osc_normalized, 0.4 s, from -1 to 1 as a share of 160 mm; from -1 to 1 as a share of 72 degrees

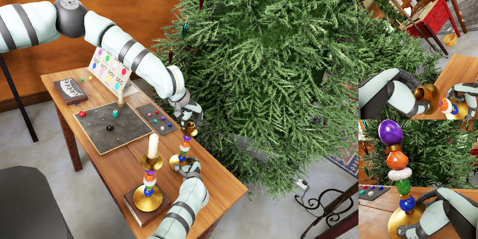R 579 -10 15, 2 80 -60, 100 -1 2, 38, tips 21 6 104, 19 75 106, 5 37 56. L 579 4 209, 0 0 -100, -98 20 0, 23, tips 12 -22 104, 20 -58 106, 5 -57 105. Base. Camera 172 -323 662, 56 52 -64, 76 -63 15

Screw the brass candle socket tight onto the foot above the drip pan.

[0.002, 0.002, -0.001, 0.000, 0.000, 0.000, 0.43, 0.000, 0.000, 0.000, 0.000, 0.000, 0.000, 0.000, 0.000, 0.000, 0.009, 0.005, 0.004, 0.002, 0.000, -0.461, 0.80, -0.007, 0.052, 0.016, 0.007, -0.029, 0.007, 0.000, -0.026, 0.008, 0.000, 0.000, 0.000]
